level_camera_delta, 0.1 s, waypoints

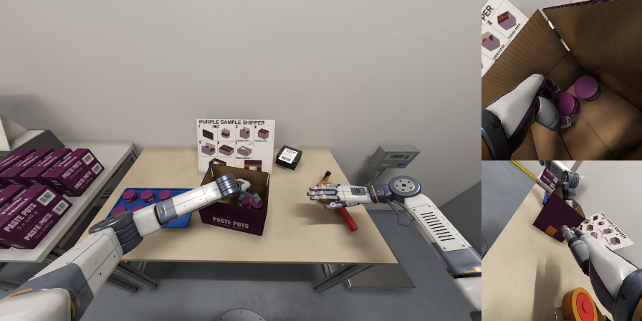R 352 562 330, -27 96 8, -92 -28 28, 28, tips 56 104 75, 27 143 97, 4 150 106, -17 144 98, -39 120 88. L 13 630 421, 0 100 -1, -43 -1 -90, 32, tips 15 -14 124, 15 -78 125, 6 -45 63, -10 -42 56, -22 -42 51. Base. Head 0 43. Camera 688, 0 68 73, 100 0 0

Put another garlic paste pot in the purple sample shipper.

R501500501500500500499t500500500i500500501m500504495l500502497 L500509500500498500484t501486498i501514498m500500500r500501501l500500500 B500500500 E501500
